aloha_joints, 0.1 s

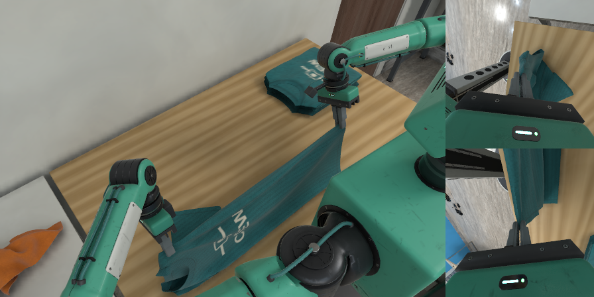R joints 100 51 -102 124 -64 93 -25, 382 -213 231, -42 -4 -91, 90 9 -42, 4. L joints 86 87 -86 129 108 -106 -39, 316 408 231, -41 -4 -91, 90 9 -42, 4. Torso joints 663. Base. Camera -27 488 989, 53 -35 -77, -55 -83 0
[1.496, 1.520, -1.495, 2.255, 1.890, -1.859, -0.688, 0.04, 1.744, 0.893, -1.776, 2.163, -1.125, 1.624, -0.429, 0.04, 0.663, 0.000, 0.000, 0.000]

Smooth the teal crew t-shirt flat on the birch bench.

[1.504, 1.474, -1.524, 2.192, 1.881, -1.858, -0.707, 0.05, 1.740, 0.864, -1.794, 2.097, -1.128, 1.626, -0.471, 0.05, 0.665, 0.000, 0.000, 0.000]
